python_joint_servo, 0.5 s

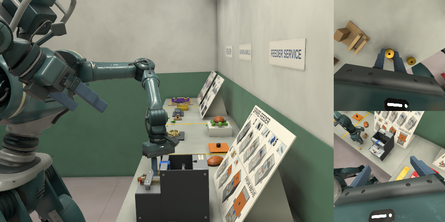R joints -12 67 54 127 -70 90 -21, 343 -336 1161, 51 54 -67, 78 -63 8, 110. L joints 91 36 -123 107 -99 59 22, 401 159 821, -1 0 -100, -78 -62 1, 24. Torso joints 417. Base. Camera 606 -964 1263, -15 97 -18, 99 14 -4
right.servo_j([-0.205, 1.171, 0.934, 2.215, -1.217, 1.567, -0.369])
right.gripper.move(0.110)
left.servo_j([1.590, 0.631, -2.145, 1.868, -1.727, 1.030, 0.375])
left.gripper.move(0.024)
torso.move(0.417)
base.move(0.000, 0.000, 0.000)

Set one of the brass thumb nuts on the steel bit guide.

right.servo_j([-0.205, 1.171, 0.933, 2.214, -1.217, 1.567, -0.370])
left.servo_j([1.643, 0.632, -2.105, 1.916, -1.687, 1.088, 0.477])
left.gripper.move(0.000)
